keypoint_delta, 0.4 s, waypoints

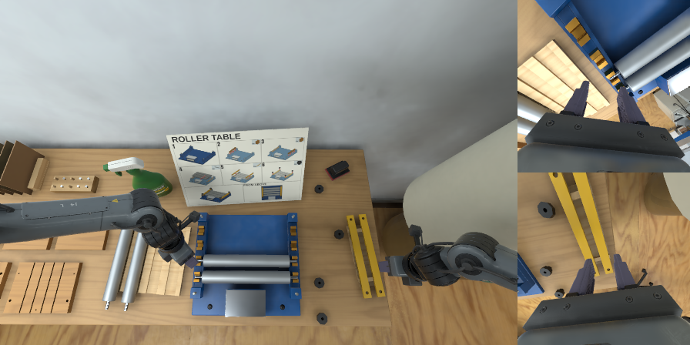R 390 798 13, 0 100 0, 100 0 0, 36. L -220 824 44, 9 97 -24, 68 -24 -70, 52. Base. Head 0 69. Camera 915, 0 93 36, 100 0 0

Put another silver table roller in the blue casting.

R500500500500500500500500500 L403505484510516557475496511 B500500500
